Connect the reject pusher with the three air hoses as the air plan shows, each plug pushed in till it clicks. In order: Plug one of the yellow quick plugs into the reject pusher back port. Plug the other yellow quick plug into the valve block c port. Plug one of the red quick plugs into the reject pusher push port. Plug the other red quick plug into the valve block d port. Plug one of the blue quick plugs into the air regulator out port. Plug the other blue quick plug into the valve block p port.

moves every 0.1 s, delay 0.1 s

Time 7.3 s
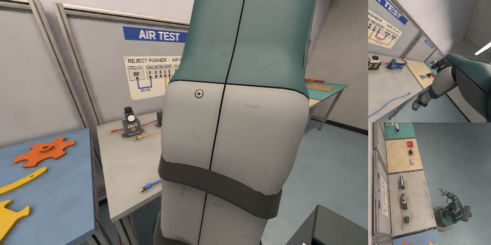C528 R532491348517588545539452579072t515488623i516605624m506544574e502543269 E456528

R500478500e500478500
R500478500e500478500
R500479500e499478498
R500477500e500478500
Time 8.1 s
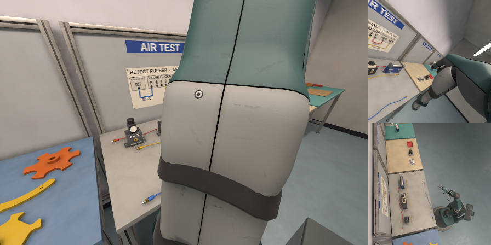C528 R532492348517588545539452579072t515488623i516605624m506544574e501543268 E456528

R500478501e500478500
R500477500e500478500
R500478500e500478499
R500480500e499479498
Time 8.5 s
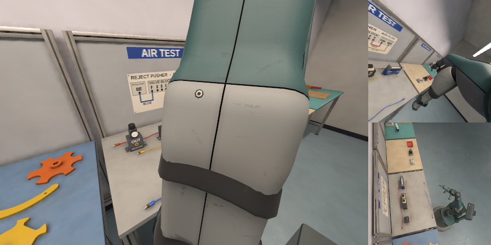C528 R532491348517588545539452579072t515488623i516605624m506544574e502543269 E456528

R500479500e500479500
R500478500e500479500
R500478501e500478500
R500478500e500478499
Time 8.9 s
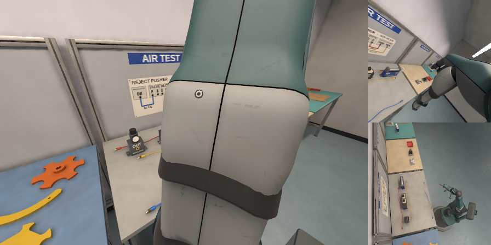C528 R532491348517588545539452579072t515488623i516605624m506544574e502542269 E456528

R500478500e500478499
R500477500e500478500
R500477500e500477501
R500478500e500478500
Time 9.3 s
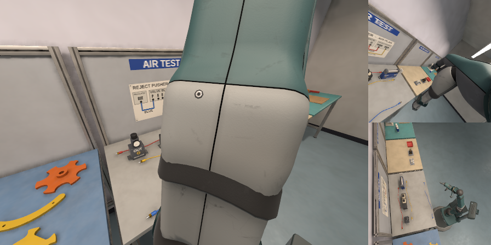C528 R532491348517588545539452579072t515488623i516605624m506544574e502543268 E456528

R500479500e500478499
R500479500e500478499
R500478500e500478500
R500478500e500478500
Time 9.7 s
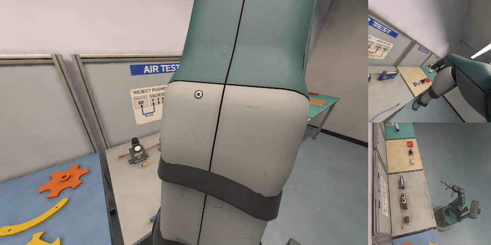C528 R532492348517588545539452579072t515488623i516605624m506544574e501543268 E456528

R500479500e499478498
R500482500e497479494
R500485500e496481491
R500489500e498486494
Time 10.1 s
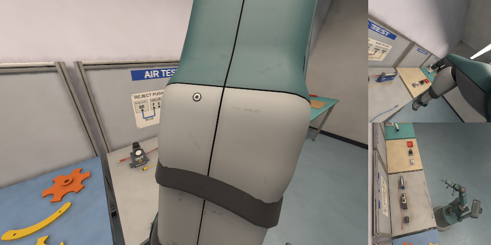C528 R532493348517588545539452579072t515488623i516605624m506544574e501543267 E456528

R500493500e499492499
R500496500e501497501
R500498500
hold
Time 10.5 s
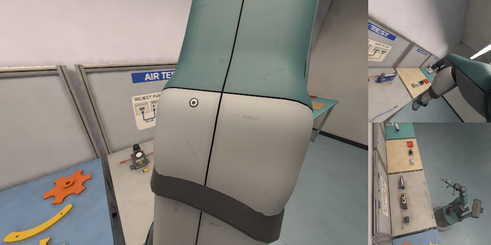C528 R532493348517588545539452579072t515488623i516605624m506544574e500542266 E456528

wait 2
R500497500e500497501
R500491500e500491501
R500483501e500483501
R500476501e502477504
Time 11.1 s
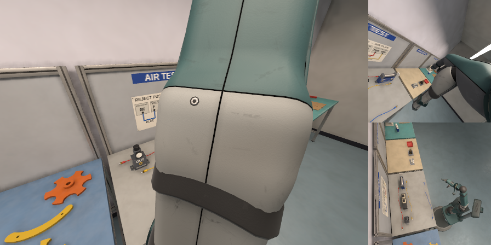C528 R532493348517588545539452579072t515488623i516605624m506544574e501543266 E456528

R500472500e503476507
R500473500e503477507
R500477500e501478502
R500478500e500478500
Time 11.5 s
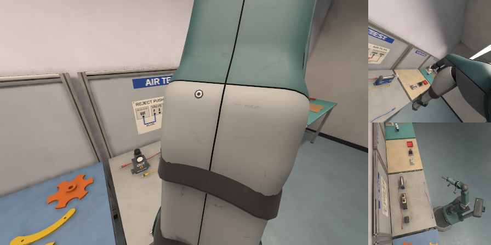C528 R532491348517588545539452579072t515488623i516605624m506544574e501543268 E456528

R500478500e499478499
R500478500e499478499
R500479501e499478498
R500482500e497479493
